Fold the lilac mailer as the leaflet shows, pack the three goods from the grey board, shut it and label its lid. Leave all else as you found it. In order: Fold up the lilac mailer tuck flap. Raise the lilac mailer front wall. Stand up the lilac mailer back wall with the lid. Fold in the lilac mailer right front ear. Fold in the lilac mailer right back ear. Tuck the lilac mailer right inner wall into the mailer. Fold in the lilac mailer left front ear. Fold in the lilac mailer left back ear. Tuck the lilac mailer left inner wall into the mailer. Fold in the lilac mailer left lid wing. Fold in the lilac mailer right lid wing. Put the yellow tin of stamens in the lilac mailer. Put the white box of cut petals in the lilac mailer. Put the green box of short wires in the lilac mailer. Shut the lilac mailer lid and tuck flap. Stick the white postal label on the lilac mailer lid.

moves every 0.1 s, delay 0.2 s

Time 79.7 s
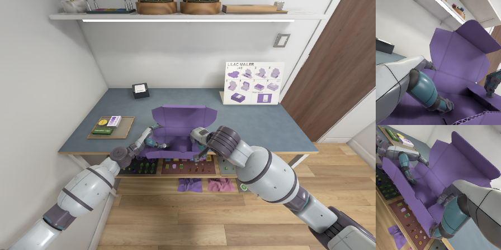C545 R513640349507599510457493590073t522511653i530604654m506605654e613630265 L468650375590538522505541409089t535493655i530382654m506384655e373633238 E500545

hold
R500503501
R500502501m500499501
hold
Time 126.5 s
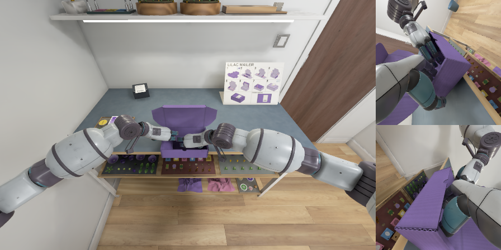C545 R503651366492581558400493496056t521519653i530595655m506597655e632596284 L468647372503581558400503502052t522475653i530401655m506404654e359605268 E500545

L499507506504500500500t500497500
Ri504496500 L499507505504500500500t500497499i500505499m500503500
L499507504504500500500t500497499i500505499m500503500
L499507504504500500500t500497500i500505500
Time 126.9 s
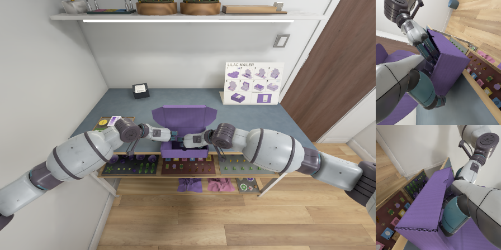C545 R503651366492581558400493496056t521520653i530596655m506597655e632596284 L468648374504578562400503502047t522472653i530403655m506406654e359606267 E500545

L499507504503500500500t500497500i500505500m500502500
Ri504496501 L499506504502500500500t500496500i500505500m500502500
L498505503502501499500t500494499i500506499m500504499
L497504503502502498500t500494498i500506499
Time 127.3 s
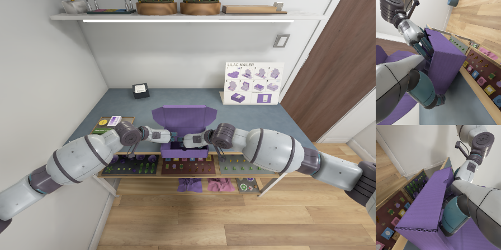C545 R503651366492581558400493496056t521520653i530596654m506597655e632597284 L467650375504575566400504503040t522468653i530407654m506409654e358607265 E500545

Ri504497500 L498504503t500494498i500507499m500504499
Lt500495499i500507499m500503500
Lt500495500i500507499m500503500
Lt500495500i500507499
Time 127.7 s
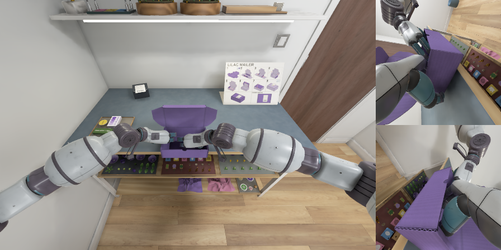C545 R503651366492581558400493496056t521520653i530596655m506597655e632596284 L467651375507573568400506504029t522461651i530411654m506414653e357606264 E500545

Lt500495499i500509499m500503500
Rt507497500 L499503502500501500500t500494499i499510499m500504500
L498502502500503498500t500493498i499511498m500504499
L497502503500504496500t501491498i500512498m500504499e493489500
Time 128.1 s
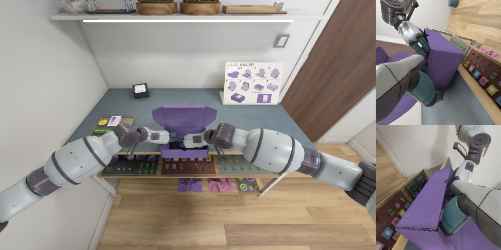C545 R503651366492581558400493496056t521520653i530596654m506597655e632597284 L467650375508573568400506505022t522458651i530413654m506417654e357606264 E500545

L497501503500504495500t501489497i500512497m500504499
Ri503497501 L497500503501504495500t501489497i500513497m500505499
L498500502501503497500t500488497i499514497m500506499
Lt500487496i500515496
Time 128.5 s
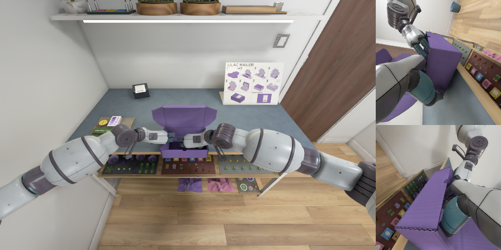C545 R503651366492581558400493496056t521520653i530596654m506597655e632596284 L467651375515572568401511510020t523456651i530414655m506418654e355604263 E500545

Ri504498500 Lt500486495i500516496m501507498
Lt501484495i500517496m501508498
Rt508498501 L499501503t501484494i499518495
Lt501483494m500508497
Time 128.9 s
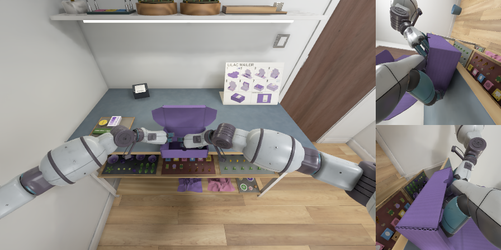C545 R503651366492581558400493496056t521520653i530596655m506597655e632596284 L466651375517571569402513512018t523456651i530415655m506419654e354603263 E500545

Lt501482493i499518495
Lt501480493i500519495m500509497
hold
Ri504498501 Lt501479492i500516495
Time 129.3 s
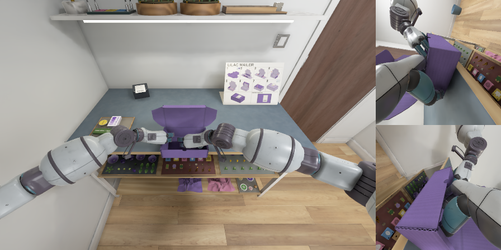C545 R503651366492581558400493496056t521520653i530596654m506597655e632596284 L466651375517571569402513512013t523454651i530419654m506422653e354603263 E500545

L500500502499501499500t501478491i499515495m500507497
L501500502499502498500t501477491i499515495m500508497
L501500502500502498500t501477491
Lt501477491
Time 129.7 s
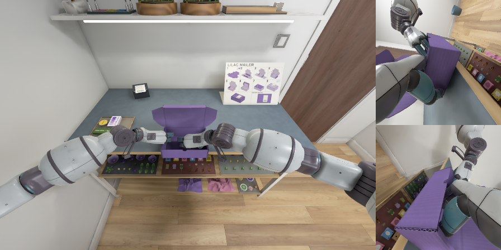C545 R503651366492581558400493496056t521520653i530596654m506597655e632596284 L466651375518571568402513512004t524451650i530427652m506426652e354602263 E500545

Lt501477490m501507498
Rt508498501i504499501 Lt501476490i500512496
hold
hold
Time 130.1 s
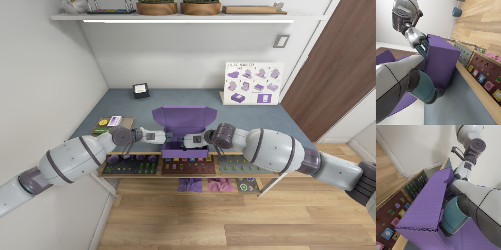C545 R504651366492581558400493496056t521519653i530596655m506597655e632596284 L466651375520571568402514514004t523451651i530427653m506426653e354602263 E500545

L503500502
hold
Ri504500501 L503501502501499501500
L504502501502497503500
Rt507498501 L505504501504494505500
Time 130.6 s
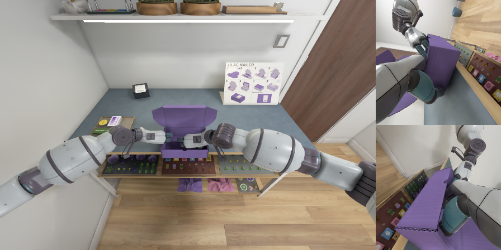C545 R504651366492581558400493496056t521520653i530595655m506597655e632596284 L466650375520570568402514514004t524451651i530427653m507426653e354602263 E500545

Ri504500500 L505507501506493506500
L505510501508492507500
L505513501509493506500
L503515501508495504500i499510497
